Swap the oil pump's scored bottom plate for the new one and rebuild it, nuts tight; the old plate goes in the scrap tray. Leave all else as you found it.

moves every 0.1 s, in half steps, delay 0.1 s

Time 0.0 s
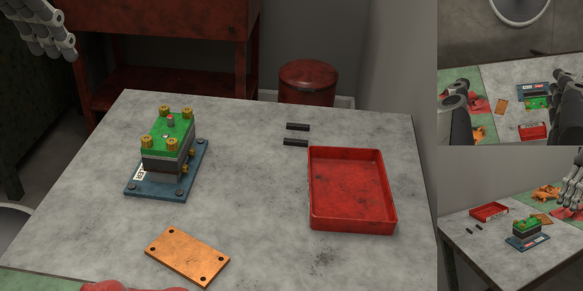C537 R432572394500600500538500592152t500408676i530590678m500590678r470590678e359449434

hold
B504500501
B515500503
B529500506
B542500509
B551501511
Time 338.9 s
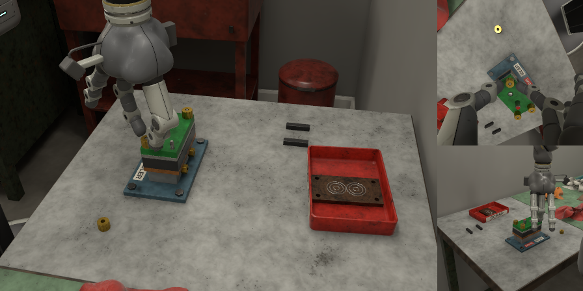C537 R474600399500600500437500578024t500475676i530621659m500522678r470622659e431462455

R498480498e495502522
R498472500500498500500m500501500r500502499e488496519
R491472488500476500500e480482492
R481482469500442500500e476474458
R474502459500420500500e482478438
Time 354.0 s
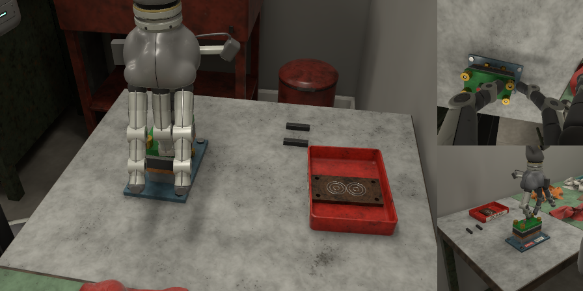C537 R483601396500600500507500400022t500476675i530623658m500521678r470615665e428458432

R500500500500396500500
R502500500500436500500t500504500m500497500
R500500500500488500500t500501500i500499500m500497499r500501499
R500500500500548500500t500505498i500495504m500491496r500498502
R498500498500594500500t500509497i500493506m500485494r500494505
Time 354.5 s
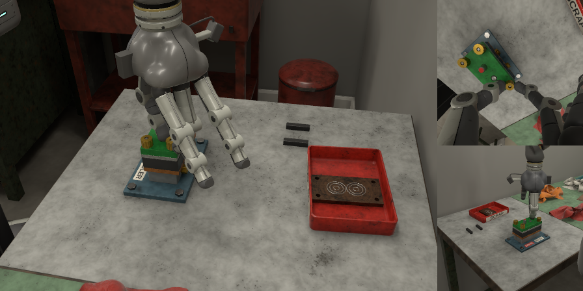C537 R483601396500600500558500418015t500479676i530623658m500517678r470623658e426457426

R498500500500612500500t500510496i500492506m500485494r500491507
R498500500500614500500t500510496i500492506m500485494r500491507
R498498500500614500500i500492506r500492506
R500498500500614500500i500492505r500492505
R500500500500614500500i500492505r500492505
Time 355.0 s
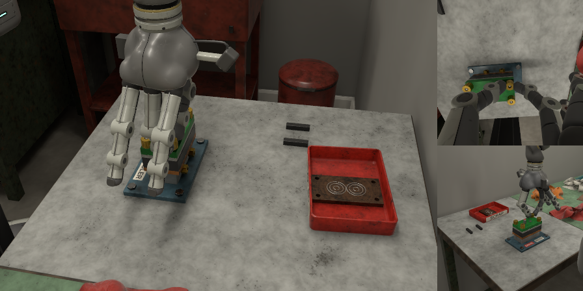C537 R483601396500600500445500416012t500480675i530611668m500516677r470610668e430459437

R500498502500612500500i500492505r500493504
R498498502500612500500i500492505r500493504
R500500500500614500500i500492504r500494503
R500498500498614500500i500492504r500495503
R500498502498614500500i500494503r500496502
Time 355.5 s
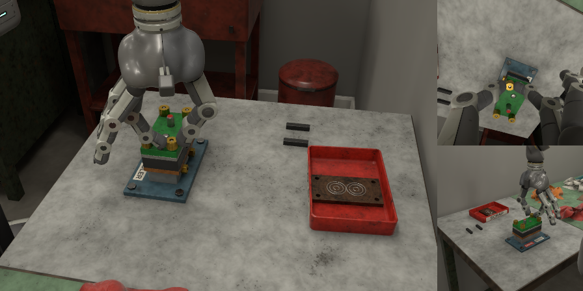C537 R483601396500600501400500500012t500481675i530599674m500516677r470601674e434463446

R500500502500614500500
R500500500500604500500
R500498500500562500500r500498501
R500498500500520500500
hold
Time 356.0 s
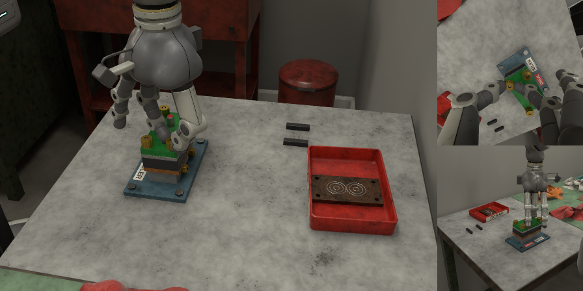C537 R483601397500600500434500575012t500481675i530595676m500516677r470597676e439470459

hold
Rt500507498m500489496
R500496500500492500500t500502499m500496499
R500494500500452500500t500499500m500501500
R500494500500408500500t500498500m500502500
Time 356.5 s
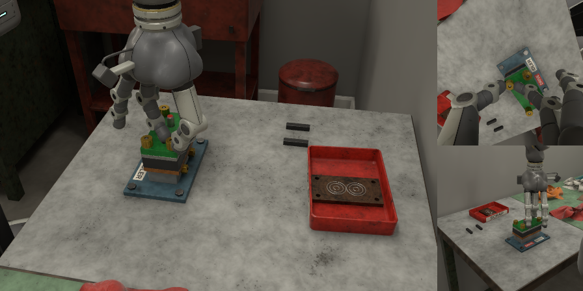C537 R483601397500600500428500569013t500480675i530595676m500517677r470596676e439469459

R500494498500388500500t500498500
R500498498500386500500
R500500500500386500500
R500500500500386500500i500507497m500502500r500507496
R500498500500388500500
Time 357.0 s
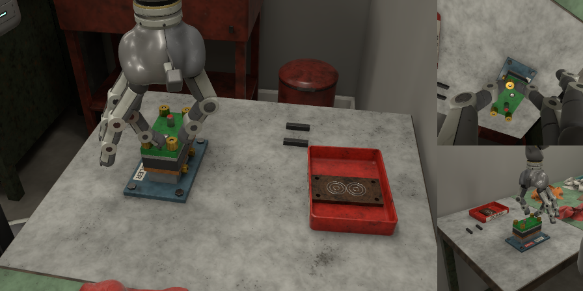C537 R483600397500600500405500469017t500478675i530595676m500518677r470596676e433462446

R500500500500388500500
R500504500502386500500t500499500i500513492m500501500r500513492
R500506500502386500500t500498500i500515490m500501500r500515490
R500504498500388500500t500498501i500517488m500502501r500515489
R498502500500388500500t500503501i500515489m500497501r500513490
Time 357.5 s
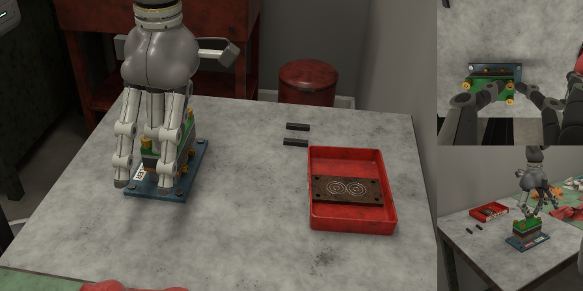C537 R483601396500600500485500401020t500477675i530613666m500521677r470614665e429458434

R500500500500386500500
R500498500500394500500t500505500m500495500
R500498500500436500500t500503499m500495498r500501500
R500500500500488500500t500507497i500498502m500489495r500495504
R500500500502548500500t500511496i500494505m500484493r500493506
